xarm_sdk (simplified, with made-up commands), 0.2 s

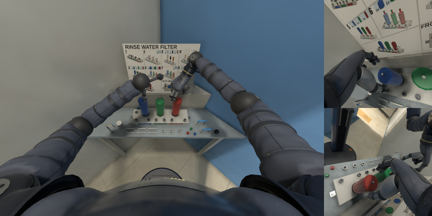R 564 -103 232, 0 0 -100, -64 77 0, 70, tips 15 4 125, 23 89 126, 7 89 126, -10 41 66, -21 39 60. L 568 123 234, 0 0 -100, -87 -49 0, 70, tips 15 -4 124, 24 -89 125, 6 -89 125, -10 -40 66, -22 -39 60. Base. Head 0 55. Camera 123 -1 737, 57 0 -82, 0 -100 0
right.set_servo_cartesian([564.2, -103.4, 231.7, -180.0, 0.1, -140.2])
right.set_gripper_position(617)
right.move_thumb(14.7, 4.4, 124.8)
right.move_index(23.3, 89.2, 125.8)
right.move_middle(6.8, 89.0, 125.8)
right.move_ring(-9.6, 40.6, 66.1)
right.move_little(-21.4, 39.3, 59.6)
left.set_servo_cartesian([568.3, 123.5, 234.1, 179.9, 0.0, -60.3])
left.set_gripper_position(618)
left.move_thumb(14.8, -4.3, 124.2)
left.move_index(23.7, -88.9, 125.2)
left.move_middle(5.9, -89.2, 125.3)
left.move_ring(-10.2, -40.4, 65.9)
left.move_little(-21.5, -38.6, 59.9)
base.move(0.0, 0.0, 0.0)
head.move(0.0, 55.0)

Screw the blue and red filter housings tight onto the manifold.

right.set_servo_cartesian([564.0, -102.4, 231.9, -179.9, 0.1, -140.2])
right.set_gripper_position(616)
right.move_thumb(14.7, 4.5, 124.8)
right.move_index(23.3, 89.3, 125.8)
right.move_middle(6.8, 89.2, 125.9)
right.move_ring(-9.6, 40.7, 65.8)
right.move_little(-21.2, 39.3, 59.7)
left.set_servo_cartesian([567.5, 127.5, 231.9, 179.9, 0.1, -60.4])
left.set_gripper_position(621)
left.move_thumb(14.7, -4.1, 124.2)
left.move_index(23.7, -89.1, 125.2)
left.move_middle(6.0, -88.6, 125.3)
left.move_ring(-10.2, -40.0, 65.5)
left.move_little(-21.3, -38.6, 59.9)
base.move(-0.1, 0.0, 0.0)
